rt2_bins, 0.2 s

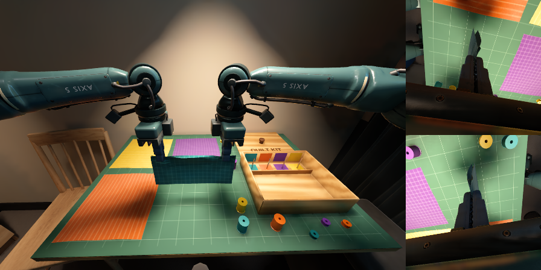R 426 -72 1001, 0 0 -100, -100 -4 0, 2. L 426 117 1002, -1 0 -100, 100 -2 -1, 2. Base. Head -1 31. Camera 119 -1 1257, 86 -1 -52, -2 -100 0

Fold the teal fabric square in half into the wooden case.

0 128 128 128 128 128 128 255 128 128 128 128 128 128 248 128 128 128 128 128
